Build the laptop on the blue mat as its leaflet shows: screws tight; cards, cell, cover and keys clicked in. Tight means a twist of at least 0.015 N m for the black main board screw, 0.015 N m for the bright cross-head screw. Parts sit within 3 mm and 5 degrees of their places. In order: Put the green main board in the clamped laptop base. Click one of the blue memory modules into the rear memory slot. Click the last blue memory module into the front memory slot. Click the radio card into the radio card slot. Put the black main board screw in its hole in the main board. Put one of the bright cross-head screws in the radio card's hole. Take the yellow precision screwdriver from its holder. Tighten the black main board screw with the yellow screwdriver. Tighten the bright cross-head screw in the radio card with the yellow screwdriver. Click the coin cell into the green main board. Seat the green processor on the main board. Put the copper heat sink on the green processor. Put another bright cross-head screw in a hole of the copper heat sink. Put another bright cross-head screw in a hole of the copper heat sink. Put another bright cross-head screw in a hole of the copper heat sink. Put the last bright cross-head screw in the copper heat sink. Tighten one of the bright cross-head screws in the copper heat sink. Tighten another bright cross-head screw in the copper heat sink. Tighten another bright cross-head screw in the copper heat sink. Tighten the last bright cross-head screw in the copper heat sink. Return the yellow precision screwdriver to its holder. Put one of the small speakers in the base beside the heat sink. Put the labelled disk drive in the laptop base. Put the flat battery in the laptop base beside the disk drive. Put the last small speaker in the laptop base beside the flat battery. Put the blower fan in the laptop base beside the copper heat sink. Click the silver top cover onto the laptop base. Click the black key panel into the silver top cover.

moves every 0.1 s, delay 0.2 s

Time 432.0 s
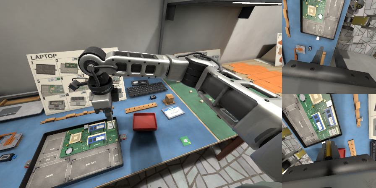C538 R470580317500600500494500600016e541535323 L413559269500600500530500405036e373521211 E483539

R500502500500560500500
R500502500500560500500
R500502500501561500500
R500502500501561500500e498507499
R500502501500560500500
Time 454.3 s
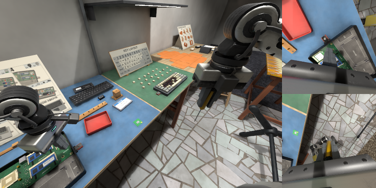C539 R551559312500600500599500490016e616528290 L432594294500600500495500400000e380519249 E483539

hold
E505500
E525500
E555500
E589500
E616500
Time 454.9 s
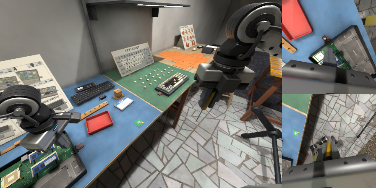C538 R552559311500600500599500489016e616528288 L433594295500600500494500400000e380519250 E484539

E631500
E631500
E616500
E588500
E552500
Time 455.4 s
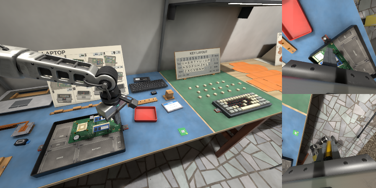C539 R589559268500600500575500434016e628528212 L481594322500600500438500421000e412519315 E518539

hold
hold
hold
hold
hold
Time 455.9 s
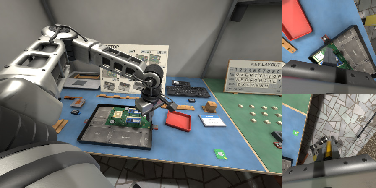C539 R596559239500600500552500415016e617528174 L510594324500600500417500444000e442519337 E536539

hold
L508500496500492500540
L516500492500483500540
L524501488500475500538
L530501486500470500500
L532500485500467500500
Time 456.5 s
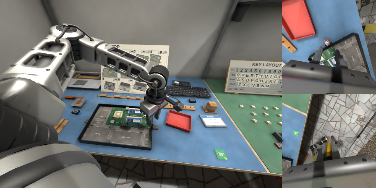C539 R596559239500600500552500414016e616528174 L514594321500600500428500431048e446519338 E536539

L532500485500466499500e537496498
L532501484500466499500e538497496
L533501484500466499500e536498495
L532501484500466500500e536499493
L532500485500467500500e535499491
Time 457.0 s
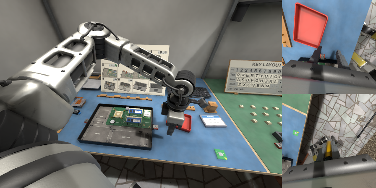C539 R596559239500600500552500414016e616528174 L532595313500600500482500402047e466518338 E536539

L532500485500467499500
L532501484500466499500
L533501484500466499500
L533500485500466500500
L532500485500466500500
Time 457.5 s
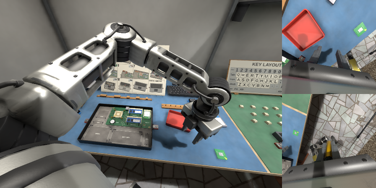C539 R596559239500600500552500414016e616528174 L550595304500600500544500410047e485517333 E536539

L532501485500467499500
L532501484500467499500
L531501485500467500500
L527502487500470500500
L522504489500475499500
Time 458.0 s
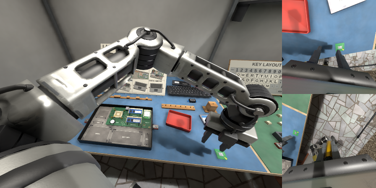C539 R596559239500600500552500414016e616528174 L567595296500600500589500454047e502519324 E536539

L513509494500485499500
L505513498500494500500
L501509500
hold
hold
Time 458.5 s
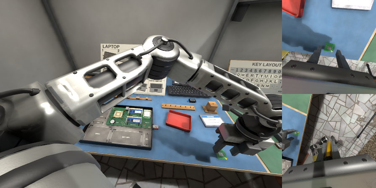C539 R596559239500600500552500414016e616528174 L575600292500600500599500483047e511523316 E536539

L500500500
hold
L500504500
L500510500
L501513499
L500512499
L500508500
